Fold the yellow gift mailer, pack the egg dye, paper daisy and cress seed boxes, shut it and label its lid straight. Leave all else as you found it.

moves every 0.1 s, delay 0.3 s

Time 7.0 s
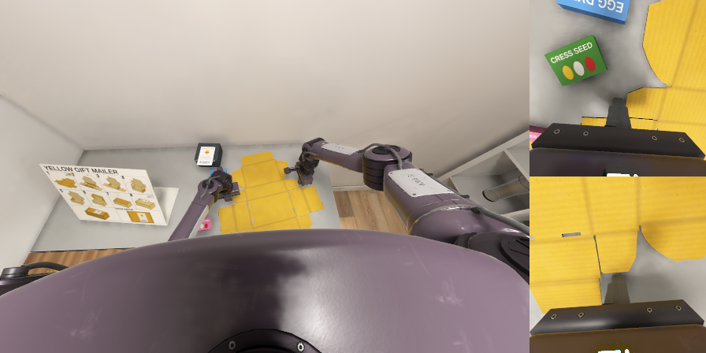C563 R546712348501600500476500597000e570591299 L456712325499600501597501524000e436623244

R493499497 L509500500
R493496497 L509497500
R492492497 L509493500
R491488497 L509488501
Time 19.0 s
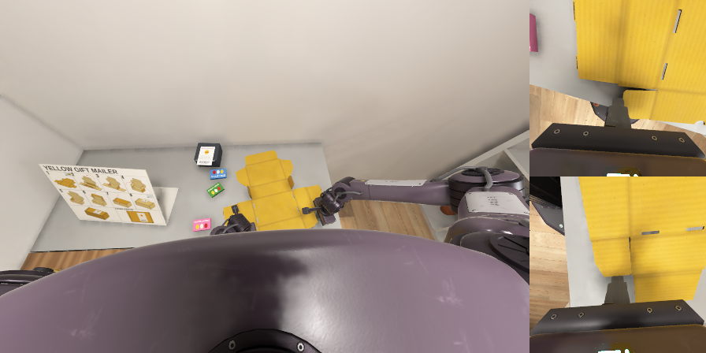C563 R561707301503600501476500597000e608584279 L476708279497600499597503525000e423620215

R505508500 L495506498
R510514501 L490513497
R509514502 L491515497
R504508501 L494510498
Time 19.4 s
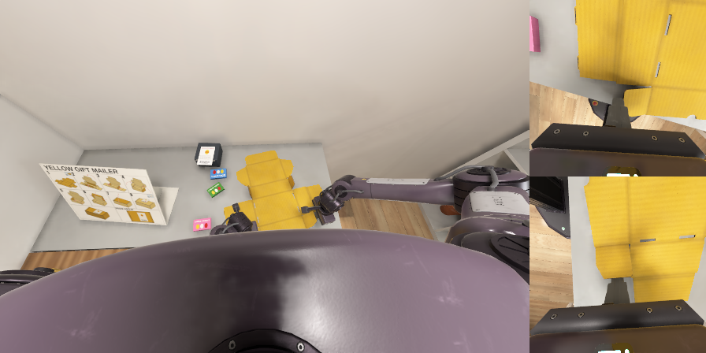C563 R560705300501600500475500597000e609582278 L477705279499600500597501525000e423620214

L497503499
hold
hold
R500503499 L500502500
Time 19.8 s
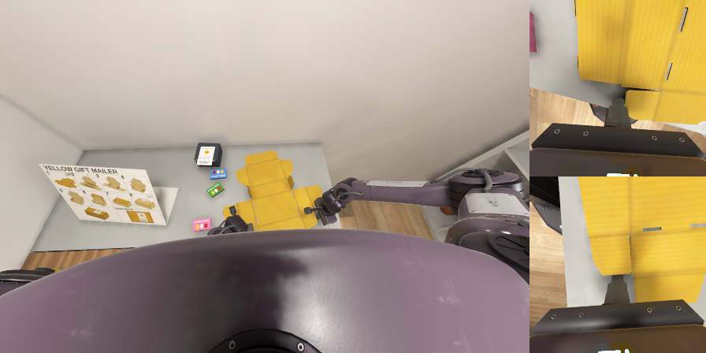C563 R562710301500600500475500597000e608584278 L474710278500600500597500524000e422620213

R499506498500501500500e496502504 L501505500500501499500
R495504497 L504504501
R491499497500501501500 L506501501
R492495497499500505500 L506496501501500496500
R492492497498500510500 L506491500503500490500
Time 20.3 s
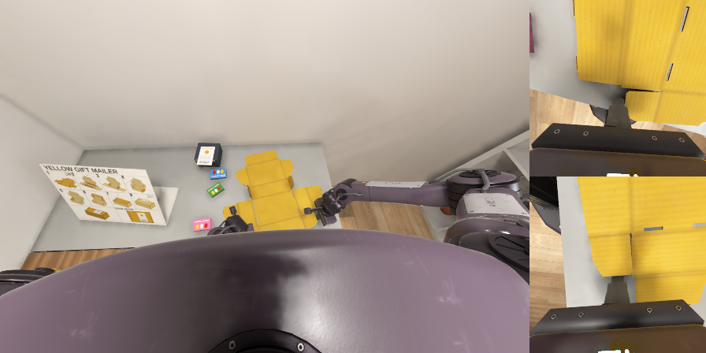C563 R562711301500600500476500597000e607585278 L474711279500600500597500524000e423620214

R492489497497500513500 L507488500504500486500
R491488497496500515500 L508487501504500485500
R490486497497500513500 L509486502504500487500
R489485497498500510500 L510486502503500490500e511497490
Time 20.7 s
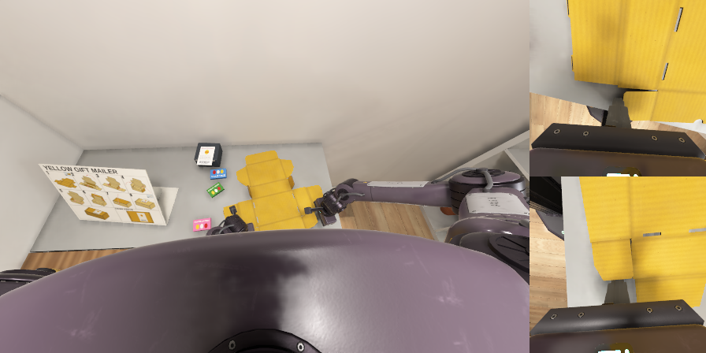C563 R561710300493600499477500597000e609583277 L476710279506600501597493524000e425619210

R486486497 L513486503501500494500e508500497
R483487496 L516487504
R479489494500500499500 L519490505500500501500
R477493493501500497500 L522493505500500503500
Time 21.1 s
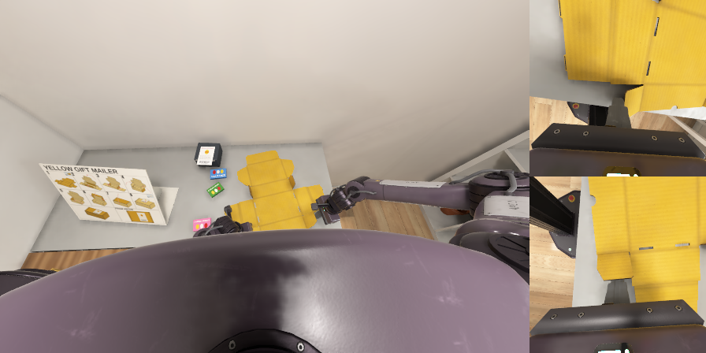C563 R556704299475597494477500597000e613579274 L480704280525597506594474523000e430618203

R474498493501500496500 L524498505499500504500
R473503493 L525503505499500503500
R475508493500500499500 L524508505
R478512493 L521512504
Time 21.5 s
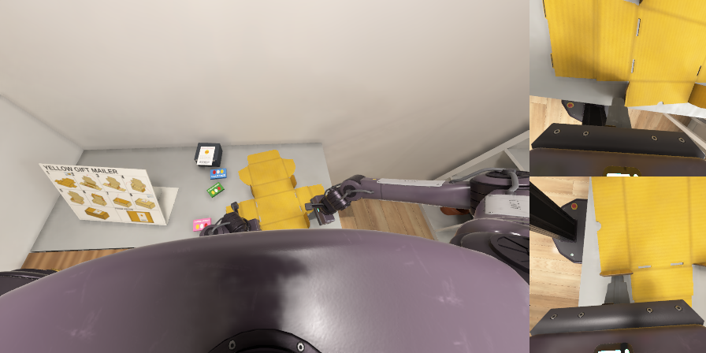C563 R548700297476597494477500597000e612580275 L488700282525597506594475523000e432619206

R483514494e485512508 L516515503
R489515496 L510516502
R494514499 L504515500
R498512498 L500512499
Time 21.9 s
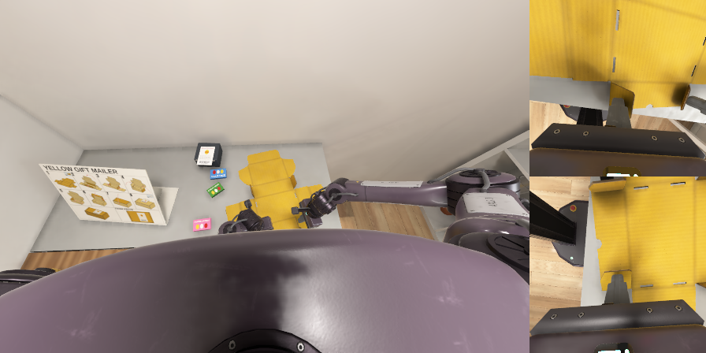C563 R537703295478597495477500597000e606586279 L499703285522597505595478523000e434622214

hold
R500500499501500499500 L499498499
R502490499501500498500 L497487499500500502500
R505478500501500496500 L494477498499500504500
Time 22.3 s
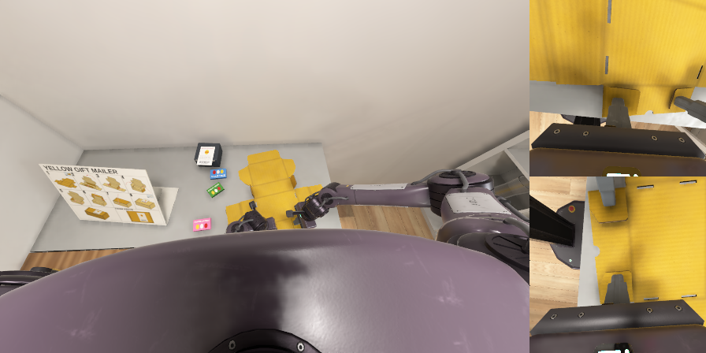C563 R534709294478597495477500597000e602589280 L502709285522597505595477523000e436623218

R511472502501500495500 L489472496499500505500
R516472503501500494500 L485472497498500506540
R518474503502500492500 L493474511498500508540
R518479501502500491500 L504477527498500509540
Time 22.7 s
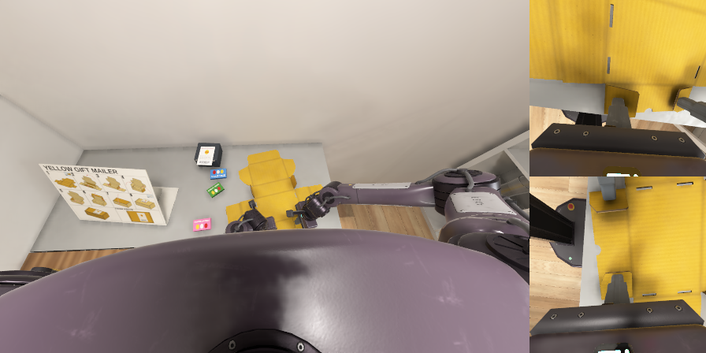C563 R536705294481598496477500597000e604587280 L501704285519598505595480523000e435623216

R516487490502500493500 L511485538498500507540
R513494479501500494500 L514493542498500505540
R510502473501500495500e503499496 L514499542499500504540
R507507474501500496500 L513506538500500503540
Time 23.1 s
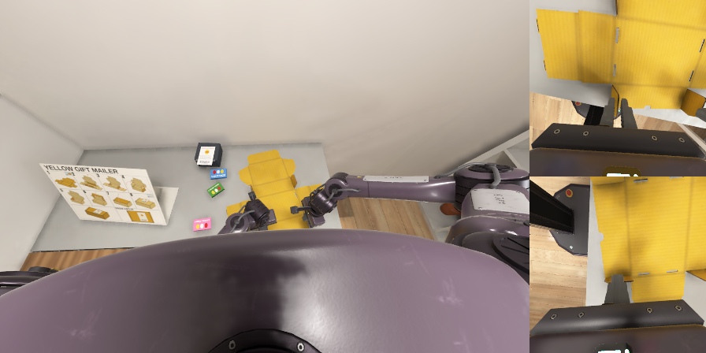C563 R544694296492600498477500597000e609581280 L498693291508600502597492524018e436624222

R503513483 L507521524500500502540
R500517491 L502533511500500501535
R500515497 L499531502
R500510499 L500522499
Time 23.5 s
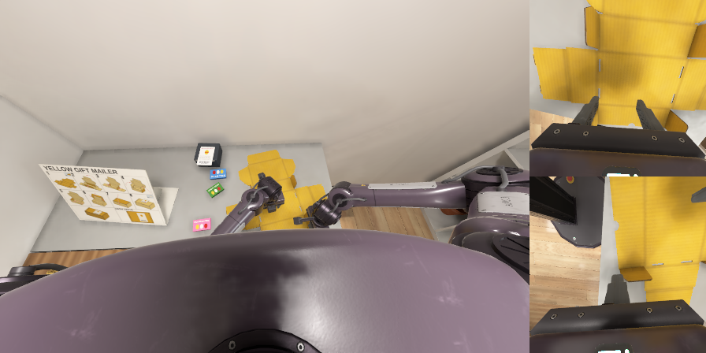C563 R548694285499600500477500597000e610580277 L504693308501600500597499524075e447624239

R499505499 L499511499
L499503499
hold
hold
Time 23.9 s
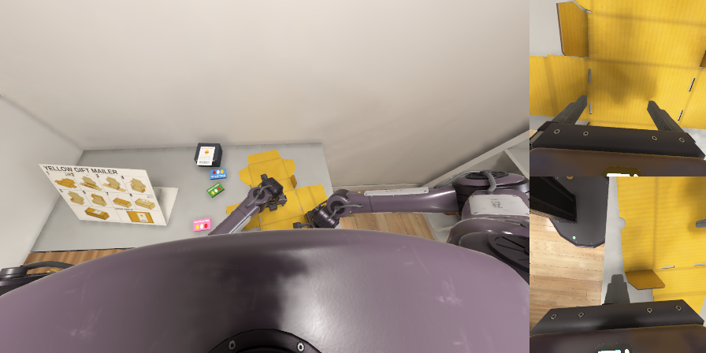C563 R549700283500600500477500597000e609584276 L505706311500600499597500524110e450622245

hold
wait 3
Le498500505
Le496499508
Le495498510
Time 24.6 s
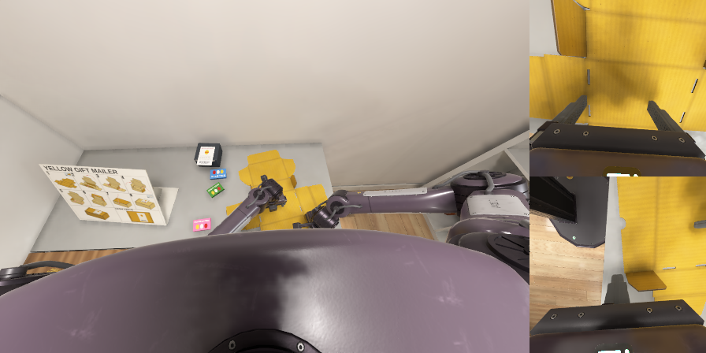C563 R548701283500600500477500597000e609584276 L505707311500600500597500524110e450622245

Le495498511
R502502501 L503502500
R508507504500499499500 L509509503
R510510505 L512513504
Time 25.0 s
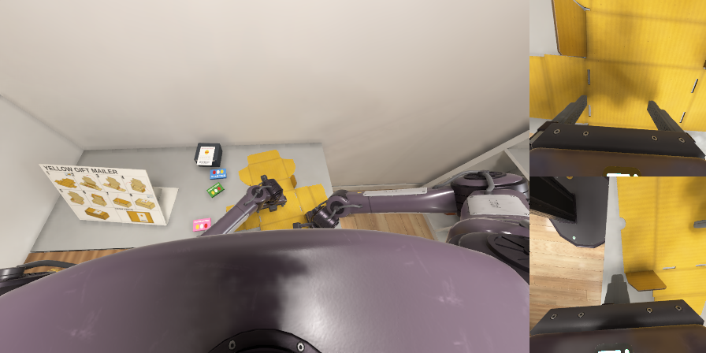C563 R549701284500600500477500597000e609584276 L505707311500600500597500524110e448622248

R505507504 L507511503
R500503503 L501508500
R498500502 L498508499
R498496503 L497510498
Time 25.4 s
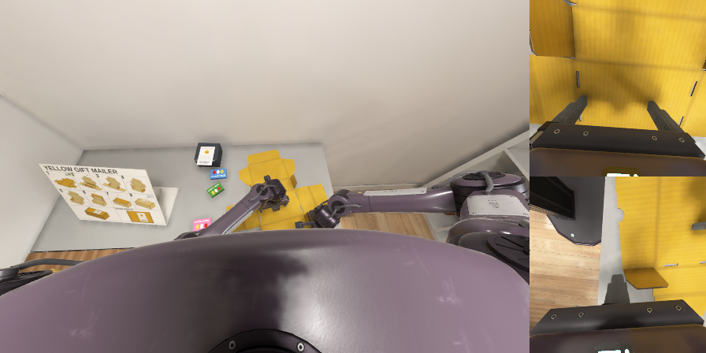C563 R552704285501600500476500597000e609584276 L509711313500600500597500524110e451620253

R498490506
R498486509
R497483512
R495482516
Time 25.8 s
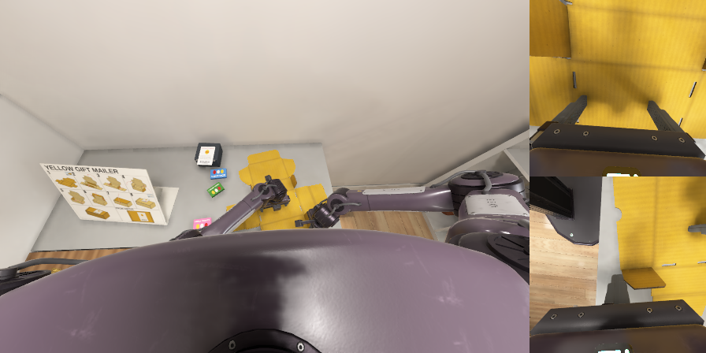C563 R552703288501600500476500597000e608584278 L510711314500600500597500524110e453620256

R494483520 L497510498
R493486523
R492489526
R492493528e491497513
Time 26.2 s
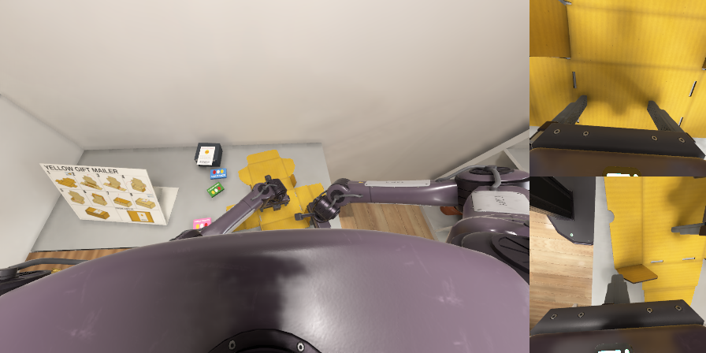C563 R550697293501600499476501597000e609582279 L510711314500600500597500524110e453620256

R492498528
R493502526
R494505524
R495507521
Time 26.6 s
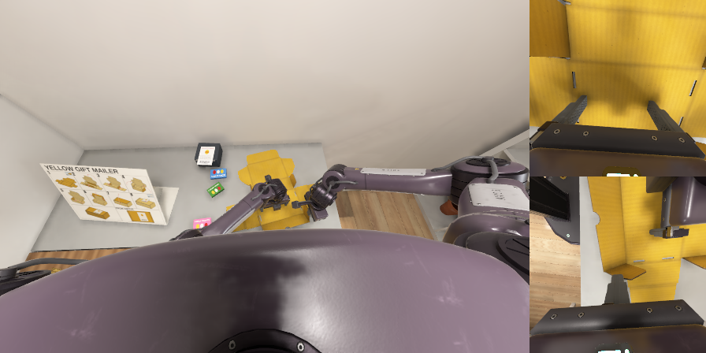C563 R548693303501600499476501597000e607581283 L510711315500600500597500525110e453620256

R495508519
R496508515
R497507511
hold
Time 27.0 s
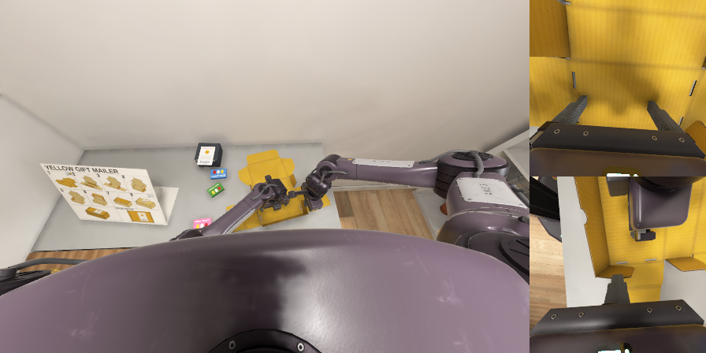C563 R545694313500600500476500597000e602582288 L510711315500600500597500524110e453620256

R501499496501500500500
R503493487
R505490480
R503487487500500500540
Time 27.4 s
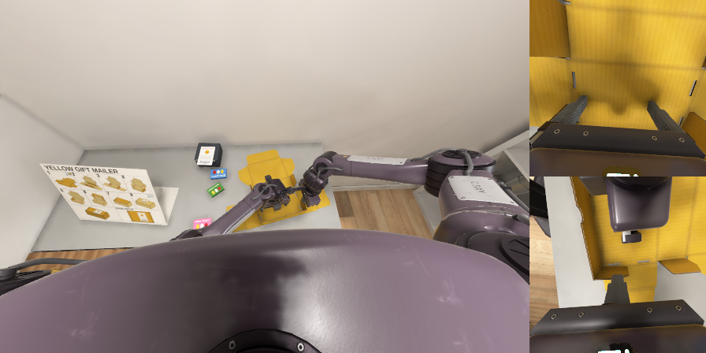C563 R545695316500600500476500597000e599583289 L510711314500600500597500524110e453620255

R497486511500500500540
R490488534500500500540
R486494546500500500540e476499523
R486500550500500500540e470500524 Le499499504
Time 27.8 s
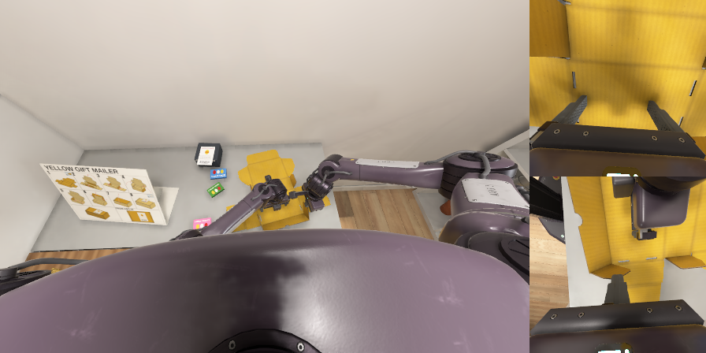C563 R546690311500600500476500597000e603581287 L510711315500600500597500524110e453620256

R487502550500500499540
R489505543500500500540
R492510530500500500540
R495511517500500500538
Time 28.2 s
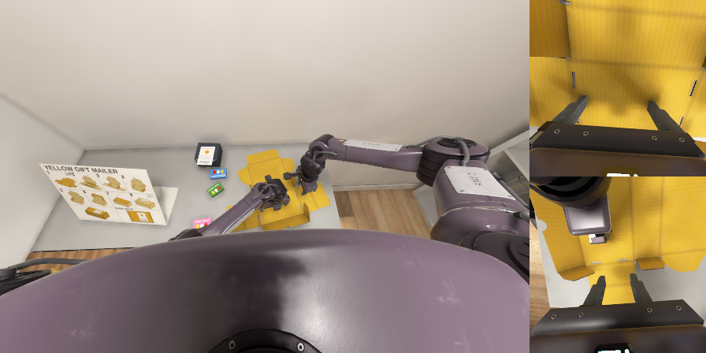C563 R541689331500600500476500597051e595580294 L510711314500600500597500524110e453620255

R497506507
R499501502501500500500
hold
R500500499
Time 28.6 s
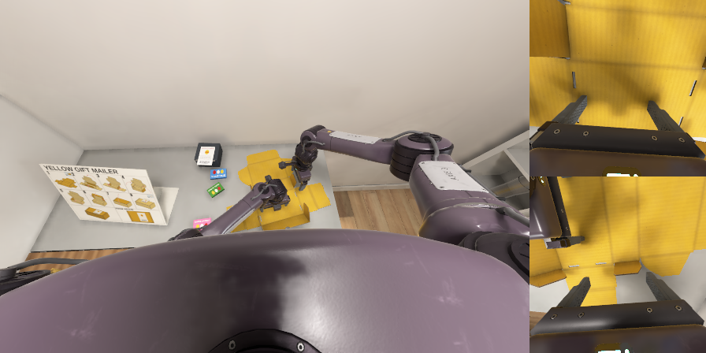C563 R538692343500600500476500597108e583582300 L510711314500600500597500524110e453620255

hold
hold
R500501500
hold
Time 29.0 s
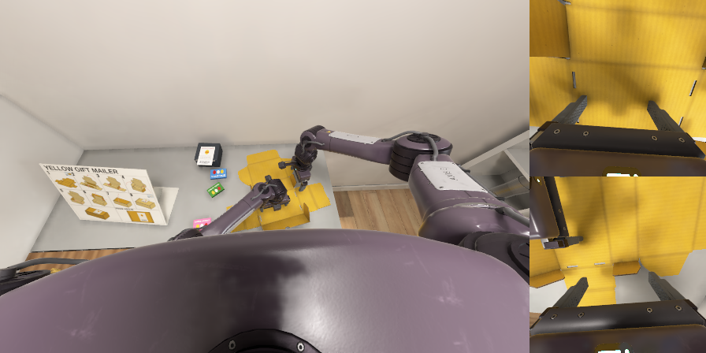C563 R538693343500600500476500597110e583583300 L510711314500600500597500524110e453620256

hold
hold
R499512502500499500500
R498524504500498500500
R499528501
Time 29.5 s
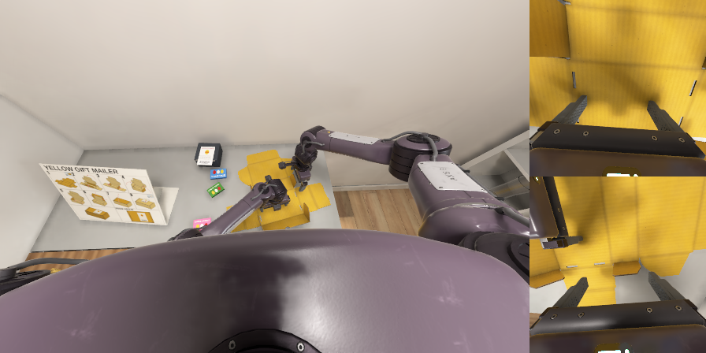C563 R538693343500600501476500597110e583583300 L510711314500600500597500524110e453620256

R500524497
R501514495
R501503494
R502493493
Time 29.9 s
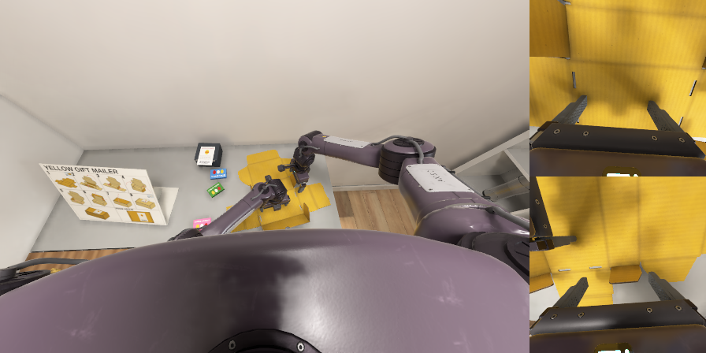C563 R538701344500600500474500597110e577587300 L510711314500600500597500524110e453620255

R503487491
R504484486
R505484482
R506486478496499498500
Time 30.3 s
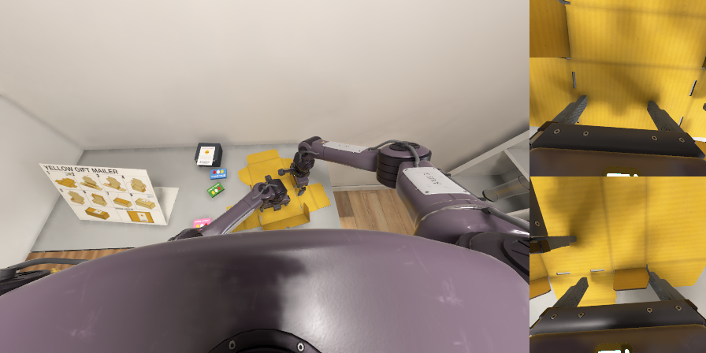C563 R538704342500600501474499597110e578588299 L510711314500600500597500524110e453620256

R507489474492499497500
R507491472487499497500
R508493470484500496500e491497507
R509498469485500495500
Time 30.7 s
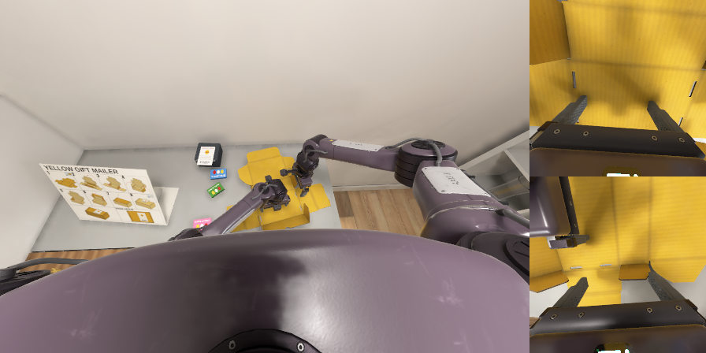C563 R540696337500600501474499597110e587584297 L510711314500600500597500524110e453620255

R510504468486499496500
R511511467487499496500
R511516468488500496500
R509519475493500498500
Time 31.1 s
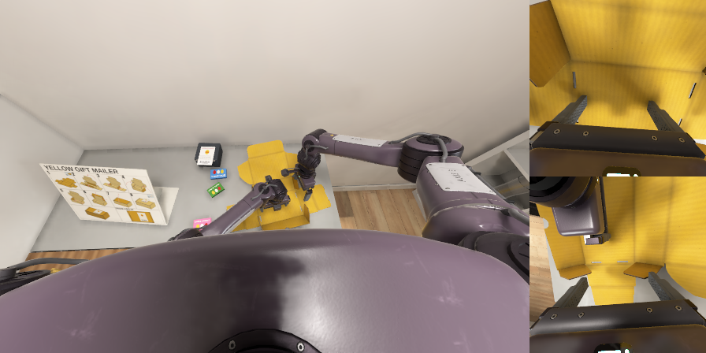C563 R542690328504599488475513596110e587582298 L510711314500600500597500524110e453620256

R508520482499500500500
R506519490500500500500
R504517496499500499500
R501516503501501500500
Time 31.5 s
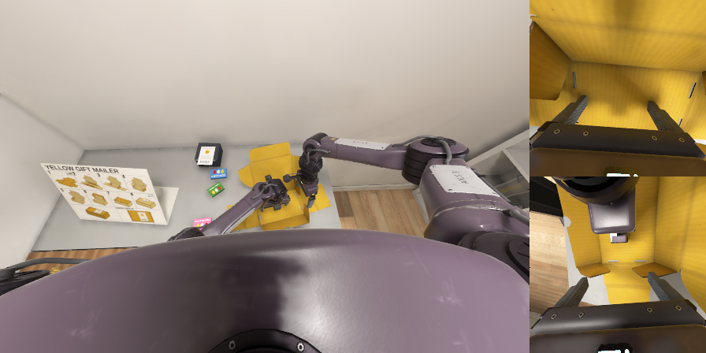C563 R544691320505598483474518595108e590582298 L510711315500600501597500524110e453619258

R500515507503501500500
R500514509502500500500
R499513509501500500474
R499514508501500500500
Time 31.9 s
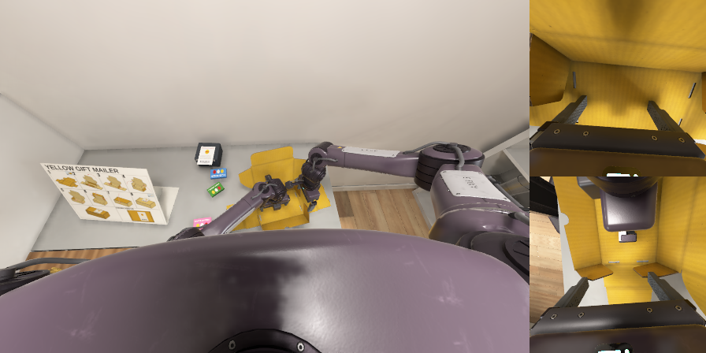C563 R544693319502600492474508596108e595583294 L510711316500600501597500524110e453619258

R499514506500500500460
R500515501499500500460
R501516496498500499460
R503517493496499498460
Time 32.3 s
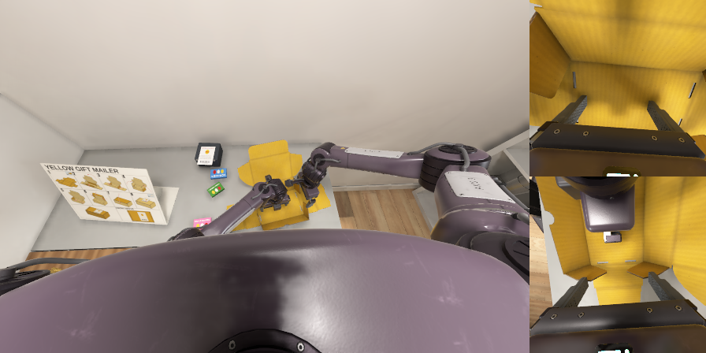C563 R543692324500600501474499597110e597582293 L510711315500600500597500524110e453620257

R502517495495500499460
hold
hold
hold
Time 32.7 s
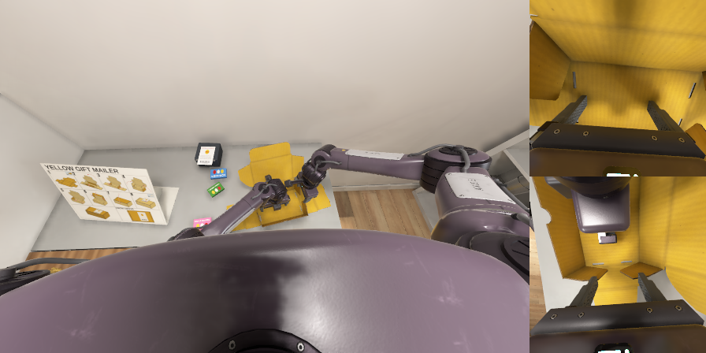C563 R543693325500600504474496596067e597583293 L510711315500600500597500524110e453620257

R501510501498500499496
R501512501
R501513501
R501513501
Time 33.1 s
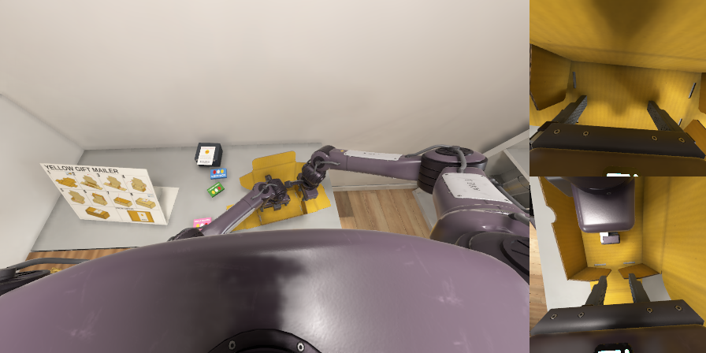C563 R543695324500600502474498596039e596583292 L510711315500600500597500524110e453620257

hold
hold
R501513500499500499495
R501513500499500499490
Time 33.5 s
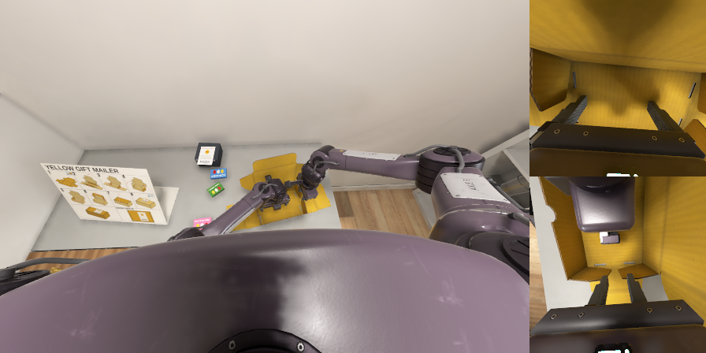C563 R543696325500600501474499596033e595584293 L510711315500600501597500524110e453619258

hold
R501513499
R501510500
R501510500499501500496
hold
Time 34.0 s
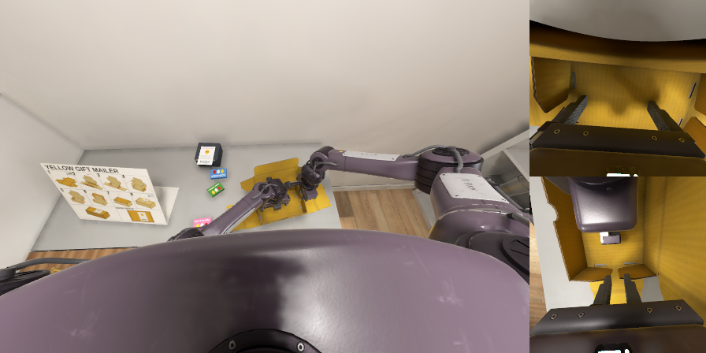C563 R543696324500600501473499596022e595584293 L510711315500600500597500524110e453620257

R501510500499500500497
hold
R500509500
R500510500501501500500
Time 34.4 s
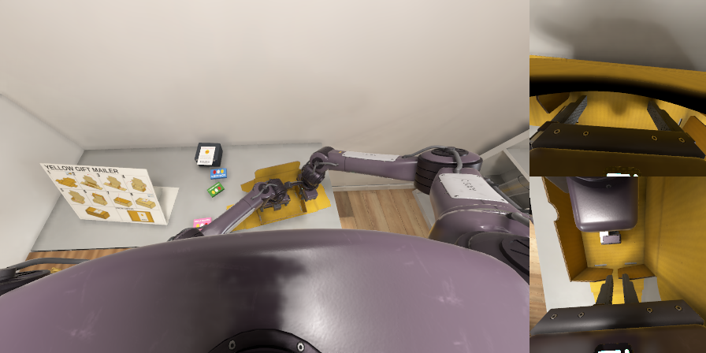C563 R543697324500600501474499596012e595584292 L510711315500600500597500524110e453620257

R500511500502501500500
R500511500503500500500
R500511500504500501500
R500511500504500501500
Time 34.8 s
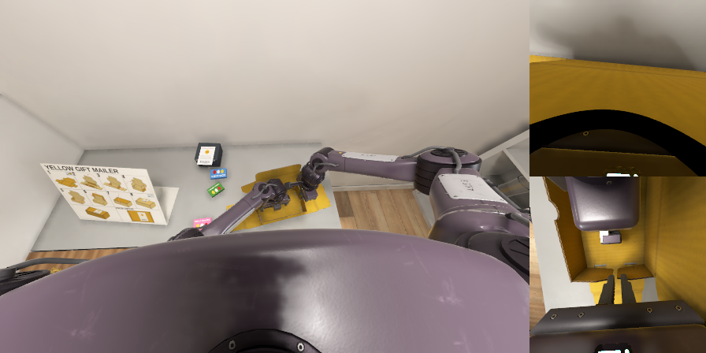C563 R543698324500600502474498596011e595584292 L510711315500600500597500524110e453620257

R500510500503500501500
hold
R500511500500500500500
hold
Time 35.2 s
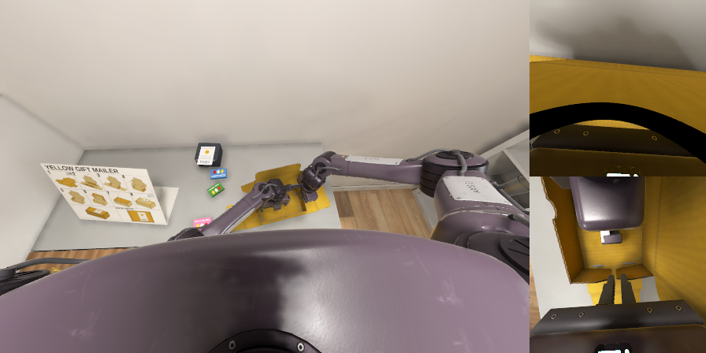C563 R543698324499600508474492596011e597584291 L510711315500600500597500524110e453620257

hold
R500510500501500500500 L497493497500500500460
R500510500502500500500 L496475497500500500460
R500510500503500501500 L496455500500500499460
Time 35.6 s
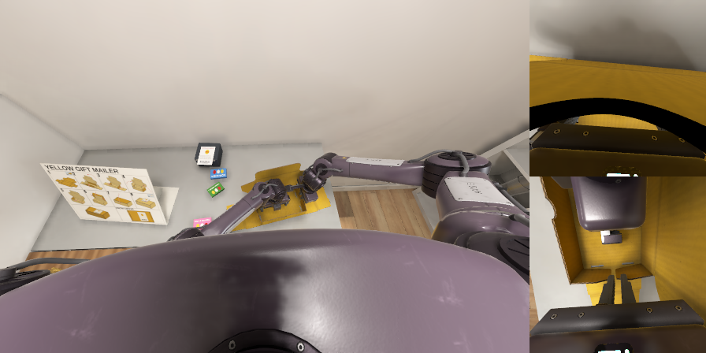C563 R543698324498600510474490596010e598584290 L510711315500600500597500524110e453620257

L492449498500501499460
R500510500501500500500 L478456495500500500460
L464470492500500501460
L453486489499500500460
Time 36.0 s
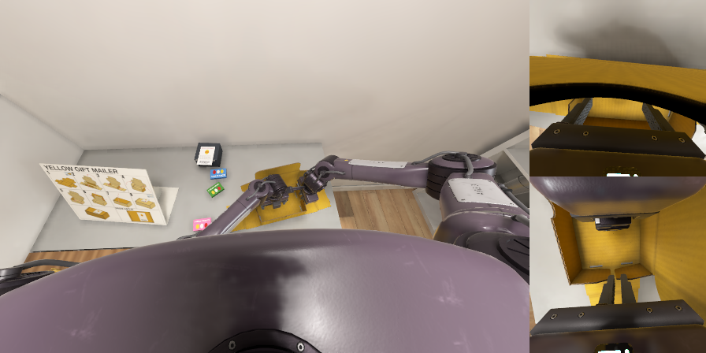C563 R543698324497599514474486596011e600584288 L508698314500600500597500524083e450622251

L446498487499500500460
L444504486500500501460
L445506487
L447510487
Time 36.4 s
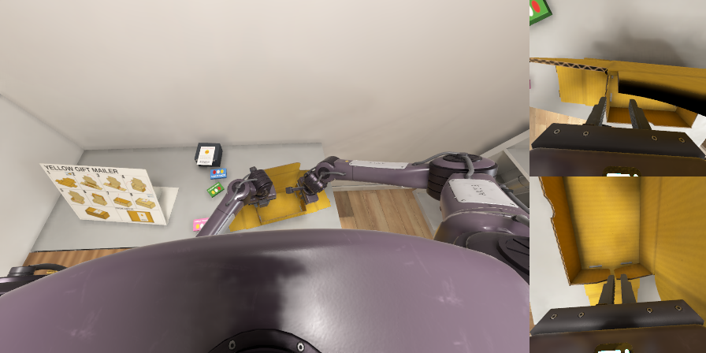C563 R543698324497599514474485595011e600584288 L492687310501600500597499524033e444624239

L449515488
L453523489e481497487
L458529490e477496494
L468527492
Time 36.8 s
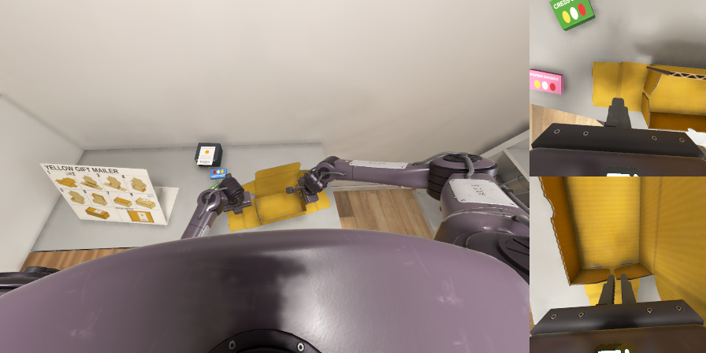C563 R543698324497599514474485595011e600584288 L469690304500600500597500524000e436624225

L478520495
L489511497
hold
L500500500
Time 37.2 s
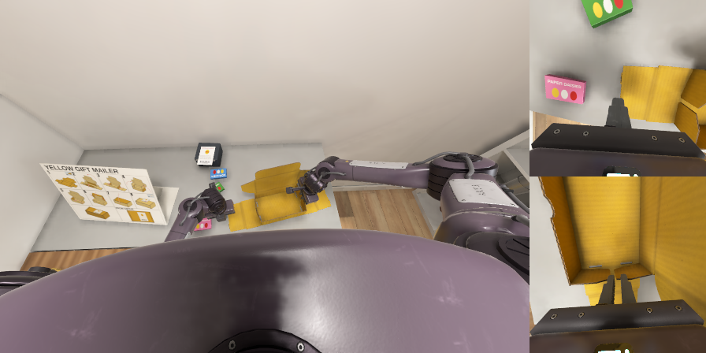C563 R544698324498599514474485595011e600584288 L453701300500600500597500524000e428622221

hold
hold
hold
L501501501
L501502502
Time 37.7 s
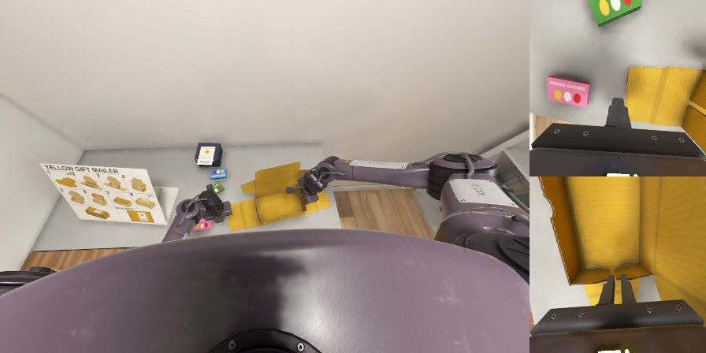C563 R543698324497599515474485595011e600584288 L451703300500600500597500524000e426622221

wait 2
L500500500
hold
L501506500
L502516501
L502521501499500499500
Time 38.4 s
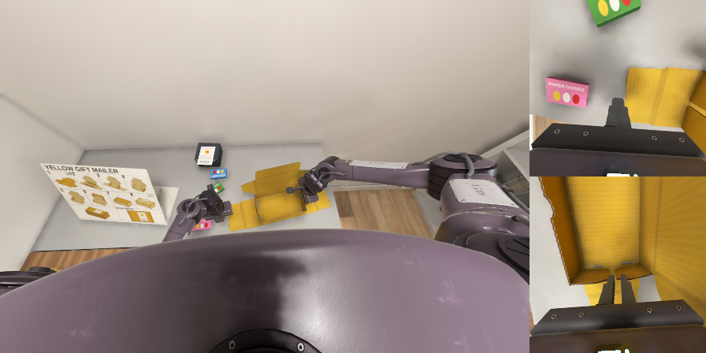C563 R543698324497599515474485595011e600584288 L451703300500600500597500524000e426622221

L501518501
L502512501500500500500
L503506501
L505503501
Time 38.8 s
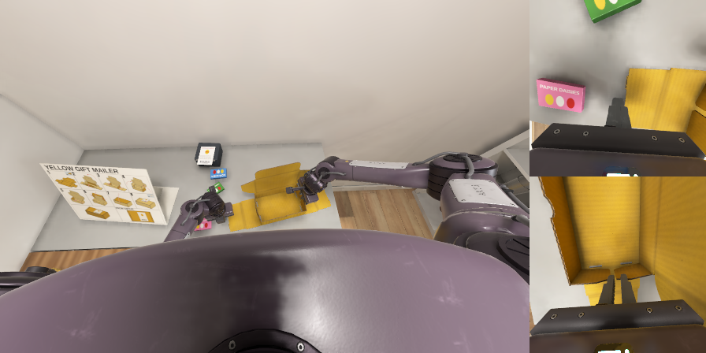C563 R543698324497599515474485595011e600584288 L452709300500600500597500524000e425622224

L508502502
L510502502
L508502502
L507500502
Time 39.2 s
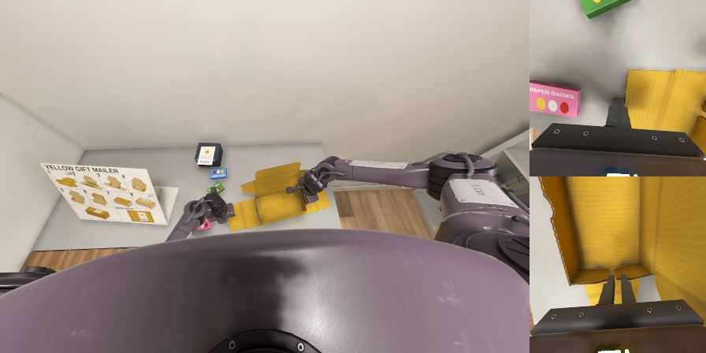C563 R543698325498599515474485595011e600584289 L452712301499600500597501524000e424622226

L506497502
L506491502
L506484502
L508480502
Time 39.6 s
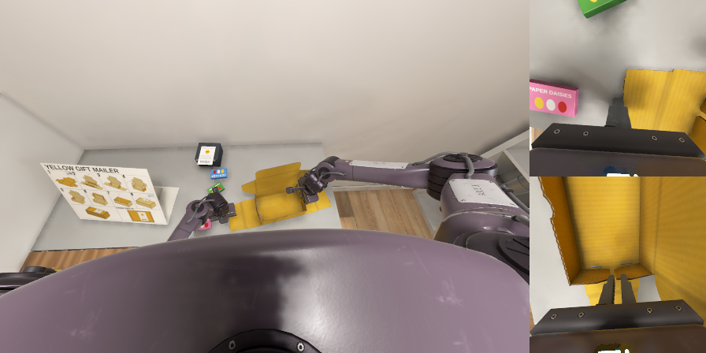C563 R544698324498599515474485595011e601584288 L454712301499600499597501524000e425622226

L509479502
L511480503
L513481504
L516483504
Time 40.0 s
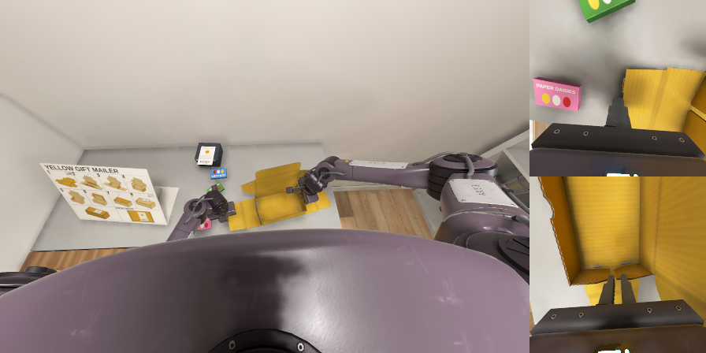C563 R544698324498599515474485595011e601584288 L454706301499600499597501524000e427622224

L517486505
L515489504
L511492503
L501498501501501497500
